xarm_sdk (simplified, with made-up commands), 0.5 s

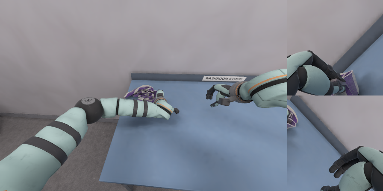R 514 -256 1009, 17 1 -99, 99 0 17, 26, tips 12 20 105, 18 59 105, 3 59 106. L 658 -50 888, 57 5 -82, -82 -7 -57, 0, tips 12 -34 105, 18 -40 105, 3 -41 106. Base. Head 5 29. Camera 196 5 1302, 75 7 -65, 8 -100 -2
right.set_servo_cartesian([513.7, -255.6, 1009.4, 170.3, -0.3, 90.3])
right.set_gripper_position(279)
right.move_thumb(12.4, 19.8, 104.5)
right.move_index(17.7, 58.8, 105.1)
right.move_middle(3.4, 59.0, 105.6)
left.set_servo_cartesian([657.7, -50.3, 887.9, -145.1, 0.2, -85.1])
left.set_gripper_position(0)
left.move_thumb(11.5, -33.6, 105.0)
left.move_index(18.1, -39.7, 104.7)
left.move_middle(3.4, -41.1, 105.8)
base.move(0.0, 0.0, 0.0)
head.move(4.5, 28.6)

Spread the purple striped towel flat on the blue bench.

right.set_servo_cartesian([513.8, -255.7, 1009.4, 170.3, -0.3, 90.3])
right.move_thumb(12.1, 19.9, 104.2)
left.set_servo_cartesian([639.2, -60.7, 921.4, -145.1, 0.2, -86.3])
left.move_thumb(18.9, -73.3, 79.5)
left.move_index(14.3, -14.4, 88.6)
left.move_middle(4.4, -26.6, 97.1)
base.move(0.0, 0.1, 0.0)
head.move(4.6, 28.6)
